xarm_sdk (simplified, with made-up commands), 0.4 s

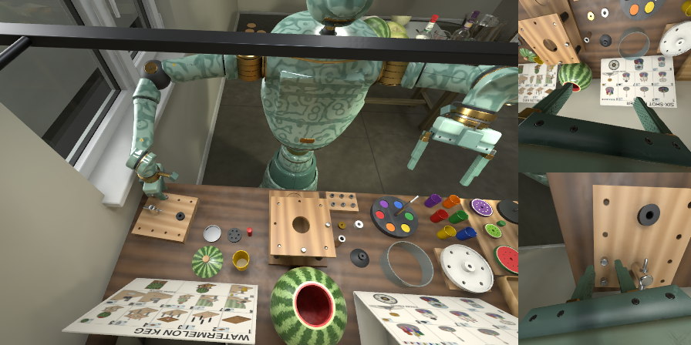R 384 -566 79, 0 0 -100, 99 15 0, 36. L 472 249 421, 47 -16 -87, 34 94 1, 110. Base. Camera 810 -176 877, -56 -2 -83, -5 100 1
right.set_servo_cartesian([383.6, -565.6, 79.4, -179.8, 0.1, 98.6])
right.set_gripper_position(281)
left.set_servo_cartesian([472.4, 248.7, 421.3, 179.4, 30.1, 159.7])
left.set_gripper_position(850)
base.move(0.0, 0.0, 0.0)

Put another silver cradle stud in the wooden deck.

right.set_servo_cartesian([383.2, -565.2, 50.3, -179.9, 0.1, 98.6])
left.set_servo_cartesian([472.5, 248.7, 421.2, 179.4, 30.1, 159.7])
base.move(0.1, 0.2, 0.0)
